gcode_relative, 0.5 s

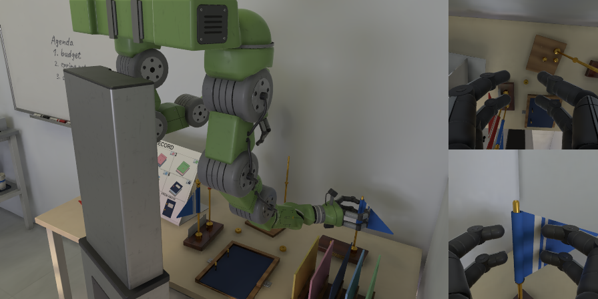R 628 -251 188, 85 -53 0, -53 -85 1, 42, tips 19 -29 132, 18 29 130, -18 29 130, -18 -28 130. L 547 195 334, 0 0 -100, 35 -94 0, 34, tips 18 25 147, 18 -25 146, -18 -25 146, -18 25 146. Base. Camera -428 -737 815, 62 70 -36, 75 -66 2

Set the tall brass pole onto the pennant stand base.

T1 G91 G1 X10.2 Y-9.3 Z0.5 A0.0 B0.0 C0.0 S42.6
T1 M100 (thumb) -1.0 0.7 -1.2
T2 G91 G1 X0.0 Y0.0 Z0.0 A0.0 B0.0 C0.0 S34.6
